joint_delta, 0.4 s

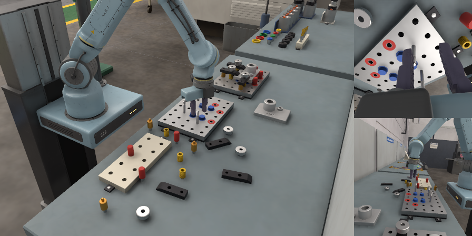R joints -30 30 -16 115 -3 39 30, 503 130 118, 6 -5 -100, -50 -87 2, 33. Torso joints 503. Base. Camera 871 -672 667, -42 72 -56, 86 51 0

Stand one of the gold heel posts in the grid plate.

R702534610486480486196500 B500500500
